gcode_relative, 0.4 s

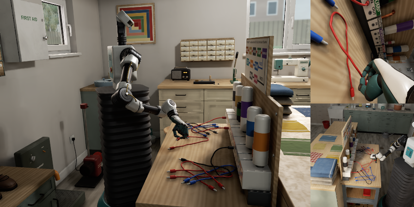R 178 -529 51, -41 -40 -82, 68 -73 1, 0, tips 18 42 106, 18 58 107, 6 46 61, -10 43 54, -22 43 49. Base. Camera -403 -1839 593, 31 92 -22, 94 -33 -4

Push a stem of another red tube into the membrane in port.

G91 G1 X59.8 Y-10.1 Z8.3 A0.3 B0.1 C24.0 S0.0
M100 (thumb) 2.1 9.6 -8.7
M100 (index) 2.1 -9.1 -7.8
M100 (middle) 0.0 0.0 1.2
M100 (ring) 0.2 -0.3 1.0
M100 (little) -0.4 -1.0 1.4
